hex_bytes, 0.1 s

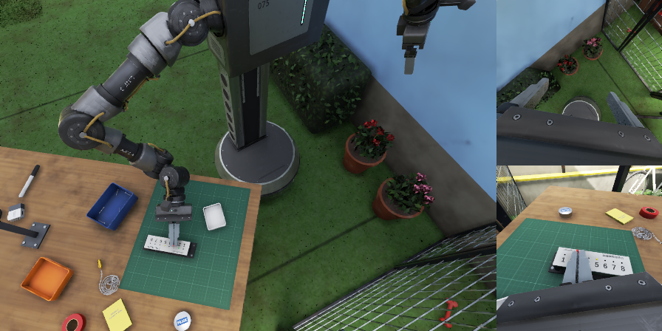R -262 832 152, -4 48 -87, -97 -23 -9, 2. L 449 499 603, 41 91 7, -37 24 -90, 110. Base. Camera 883, -2 89 45, 100 3 0

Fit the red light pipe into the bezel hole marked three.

8048148088317FE871FFF800800800800800800000800800800
